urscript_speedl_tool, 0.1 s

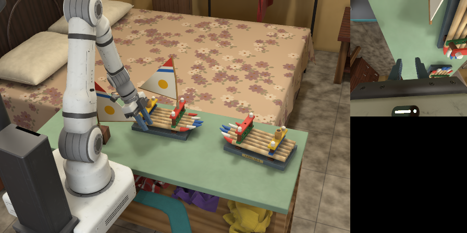R -167 993 1300, 40 90 -17, 41 -1 91, 31. Camera 1154, -3 59 80, 100 6 0

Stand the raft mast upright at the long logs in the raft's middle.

speedl(in_tool([0.234, -0.064, -0.111, -0.32, -0.37, -0.54]), a=5)
rq_move(184)
